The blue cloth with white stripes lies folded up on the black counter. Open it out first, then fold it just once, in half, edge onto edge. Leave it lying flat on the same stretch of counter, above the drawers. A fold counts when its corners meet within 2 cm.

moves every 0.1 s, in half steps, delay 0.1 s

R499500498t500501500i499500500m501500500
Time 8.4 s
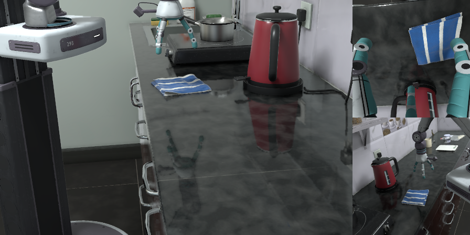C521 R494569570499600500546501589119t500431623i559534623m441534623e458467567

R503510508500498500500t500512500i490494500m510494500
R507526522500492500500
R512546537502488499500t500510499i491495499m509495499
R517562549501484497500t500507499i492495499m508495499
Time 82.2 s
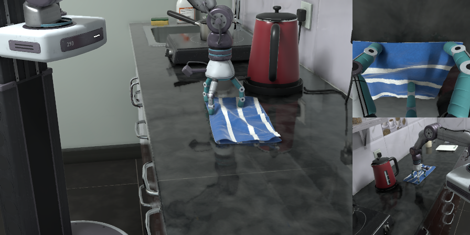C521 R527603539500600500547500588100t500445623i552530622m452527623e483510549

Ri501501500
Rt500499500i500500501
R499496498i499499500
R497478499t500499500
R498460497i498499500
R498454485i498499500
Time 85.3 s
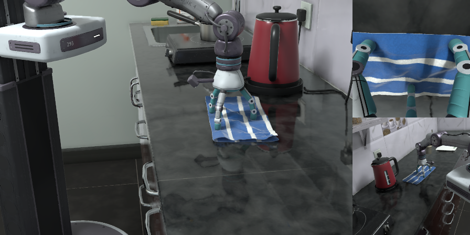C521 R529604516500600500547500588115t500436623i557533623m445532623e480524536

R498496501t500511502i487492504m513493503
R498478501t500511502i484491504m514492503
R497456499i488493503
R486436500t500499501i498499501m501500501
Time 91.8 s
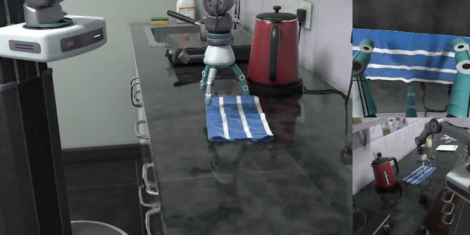C521 R523589523500600500547500588119t500434623i560535623m440534623e478502540

R424442491
R423444490m501500500
R425446490
R438454492
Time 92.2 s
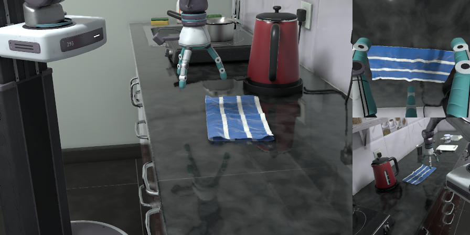C521 R508577521501600500547500588119t500431623i560534623m440534623e468484539

R455466496
R476482496
hold
hold
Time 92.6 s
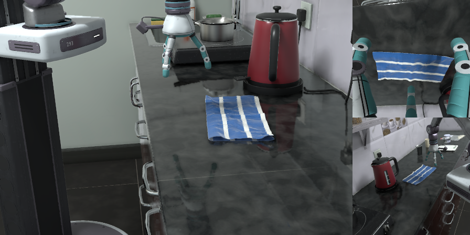C521 R500571520500600500547500588119t500431623i560534623m441534623e461475540

hold
R497500499
hold
hold
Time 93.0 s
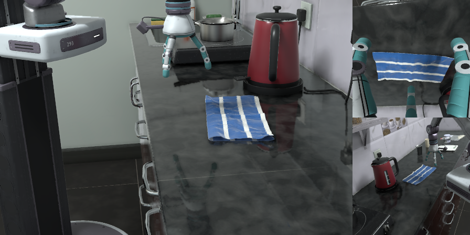C521 R500571520500600500547500588119t500431623i560534623m441534623e461475540

hold
hold
hold
hold
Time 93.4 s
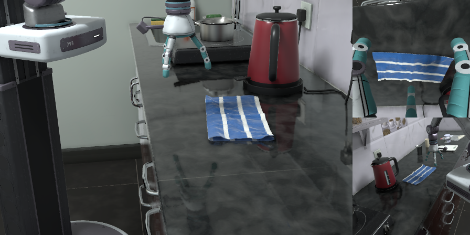C521 R500571520500600500547500588119t500431623i560534623m441534623e461475540

hold
hold
hold
hold
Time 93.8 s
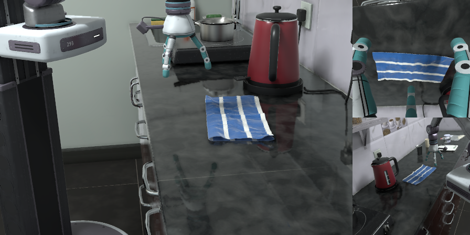C521 R500571520500600500547500588119t500431623i560534623m441534623e461475540

done
